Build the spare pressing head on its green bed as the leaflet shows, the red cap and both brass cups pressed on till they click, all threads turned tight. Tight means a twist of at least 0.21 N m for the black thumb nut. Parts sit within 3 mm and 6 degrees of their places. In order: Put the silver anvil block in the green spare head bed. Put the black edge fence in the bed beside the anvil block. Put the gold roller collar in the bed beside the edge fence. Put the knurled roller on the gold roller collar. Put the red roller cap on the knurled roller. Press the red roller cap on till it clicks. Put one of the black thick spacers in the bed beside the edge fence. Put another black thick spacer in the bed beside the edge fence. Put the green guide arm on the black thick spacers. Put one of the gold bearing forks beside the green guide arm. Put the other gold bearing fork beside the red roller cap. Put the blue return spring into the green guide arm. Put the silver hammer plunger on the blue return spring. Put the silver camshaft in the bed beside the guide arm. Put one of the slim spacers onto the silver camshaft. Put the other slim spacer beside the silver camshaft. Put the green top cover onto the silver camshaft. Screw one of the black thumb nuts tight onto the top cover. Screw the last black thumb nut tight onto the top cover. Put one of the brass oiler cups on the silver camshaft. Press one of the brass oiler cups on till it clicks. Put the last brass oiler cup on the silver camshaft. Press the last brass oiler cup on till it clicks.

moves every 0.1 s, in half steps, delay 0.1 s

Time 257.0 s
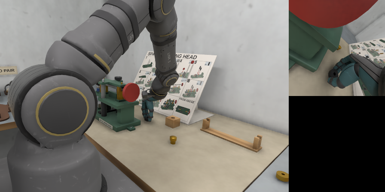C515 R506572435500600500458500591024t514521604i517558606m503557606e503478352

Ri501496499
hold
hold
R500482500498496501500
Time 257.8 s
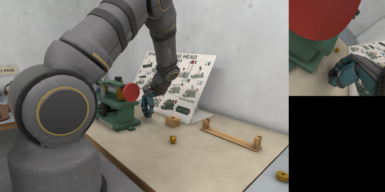C515 R506566435500600499452500588023t514521605i518558605m503556606e502476351

R486368499501438502500
R473362497500434500500
R459364497500432500500
R434378495498432501500
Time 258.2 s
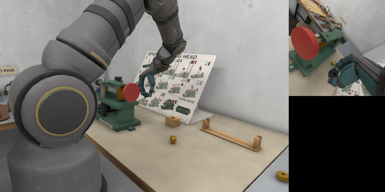C515 R504544435500600500424500565023t514521605i518558605m503556606e500474350

R411400495498432501500
R386434493500432500500
R369466492500432500500
R365492492498432501500
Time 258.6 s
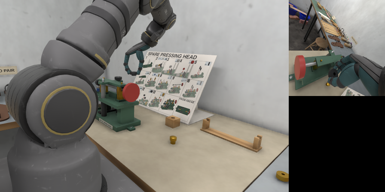C515 R489525434500600500404500527023t514521605i518558605m503556606e496474354

R372506492499438503500
R405520493501452502500
R441528495501470502500
R475524496500486500500
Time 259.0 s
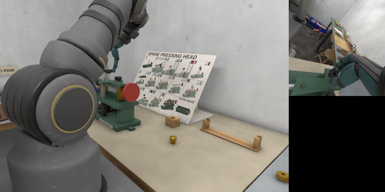C515 R466525433500600500401500489023t514521605i518558605m503556606e490476360

hold
hold
hold
R503498498501500502500
R503500498502500503500
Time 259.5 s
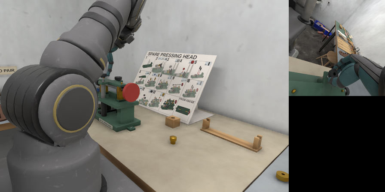C515 R463528432500600500402500483023t514521605i518558605m503556606e490478362

R502502499
R502504499502500503500
R502506499
R502506499
